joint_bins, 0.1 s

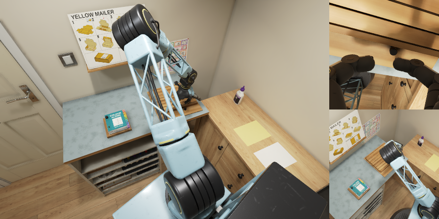R joints 11 52 -43 112 60 38 4, 518 -429 70, 5 -4 -100, -11 -99 3, 29, tips 0 -27 158, 30 125 157, 0 25 160, -30 124 157. Torso joints 618. Camera 1 155 906, 51 -41 -76, -63 -78 0

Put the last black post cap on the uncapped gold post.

129 130 127 127 131 128 132 49 128 128 128 128 128 128 128 128 128 128 128 128 128
